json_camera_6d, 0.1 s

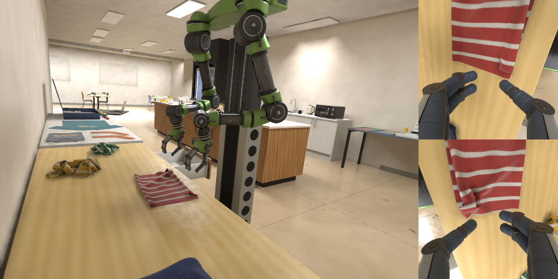R -232 71 1329, -39 92 -2, -76 -34 -55, 36, tips 0 -27 146, 12 26 147, -12 26 147. L -76 135 1087, -40 92 -2, 73 33 60, 35, tips 0 27 146, 12 -26 147, -12 -26 147. Base. Camera 1309, 7 -98 -21
{"right": {"position": [-0.232, 0.071, 1.329], "rotation": [0.512, 0.201, -0.835, -0.763, -0.339, -0.550], "gripper": 0.036, "thumb": [0.000, -0.027, 0.146], "index": [0.012, 0.026, 0.147], "middle": [-0.012, 0.026, 0.147]}, "left": {"position": [-0.076, 0.135, 1.087], "rotation": [-0.555, -0.227, 0.800, 0.730, 0.328, 0.600], "gripper": 0.035, "thumb": [0.000, 0.027, 0.146], "index": [0.012, -0.026, 0.147], "middle": [-0.012, -0.026, 0.147]}, "base": [0.000, 0.000, 0.000]}

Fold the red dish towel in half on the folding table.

{"right": {"position": [-0.247, 0.112, 1.330], "rotation": [0.532, 0.219, -0.818, -0.797, -0.194, -0.571], "gripper": 0.036, "thumb": [0.000, -0.027, 0.146], "index": [0.012, 0.026, 0.147], "middle": [-0.012, 0.026, 0.147]}, "left": {"position": [-0.091, 0.175, 1.094], "rotation": [-0.536, -0.219, 0.816, 0.796, 0.191, 0.574], "gripper": 0.035, "thumb": [0.000, 0.027, 0.146], "index": [0.012, -0.025, 0.147], "middle": [-0.012, -0.025, 0.147]}, "base": [0.000, 0.000, 0.000]}
